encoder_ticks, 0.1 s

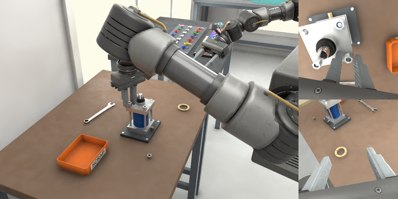R joints 112 65 -122 116 -17 25 -101, 513 -226 156, 22 84 -50, 97 -26 0, 66. L joints 117 16 -116 88 -73 26 150, 570 165 131, 0 0 -100, 17 98 0, 21. Torso joints 639. Base. Camera -3 776 658, 53 -67 -53, -78 -62 0
3321,2789,662,3363,1851,2327,896,66,3375,2235,727,3052,1216,2343,3752,21,639,0,0,2048

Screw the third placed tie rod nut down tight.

3321,2789,662,3363,1851,2327,896,66,3375,2234,727,3052,1216,2343,3751,0,639,0,0,2048
